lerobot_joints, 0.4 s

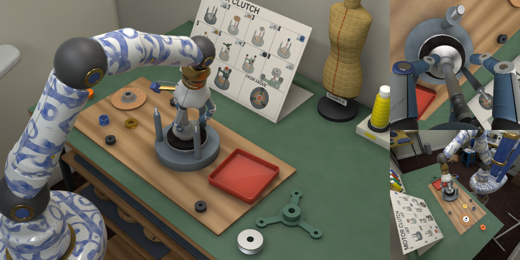R joints 33 26 30 97 5 59 -25, 530 -4 908, 5 29 -95, 95 27 13, 60, tips 0 -38 147, 33 19 146, -33 19 147. Torso joints 426. Base. Camera -227 -881 1872, 50 56 -66, 71 -70 -5
{"j1.pos": 32.7, "j2.pos": 25.9, "j3.pos": 30.1, "j4.pos": 97.1, "j5.pos": 5.3, "j6.pos": 58.8, "j7.pos": -24.6, "grip.pos": 42, "thumb_x.pos": 0.0, "thumb_y.pos": -37.6, "thumb_z.pos": 146.5, "index_x.pos": 32.9, "index_y.pos": 19.0, "index_z.pos": 146.4, "middle_x.pos": -32.7, "middle_y.pos": 18.8, "middle_z.pos": 146.6, "t1.pos": 426.2, "forward.pos": 0.0, "left.pos": 0.0, "turn_left.pos": 0.0}

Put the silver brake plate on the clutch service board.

{"j1.pos": 32.6, "j2.pos": 26.1, "j3.pos": 30.1, "j4.pos": 97.4, "j5.pos": 5.3, "j6.pos": 58.4, "j7.pos": -24.7, "grip.pos": 36, "thumb_x.pos": 0.0, "thumb_y.pos": -37.5, "thumb_z.pos": 146.6, "index_x.pos": 26.4, "index_y.pos": 15.6, "index_z.pos": 146.4, "middle_x.pos": -26.1, "middle_y.pos": 15.4, "middle_z.pos": 146.5, "t1.pos": 426.2, "forward.pos": -0.2, "left.pos": 0.0, "turn_left.pos": 0.0}
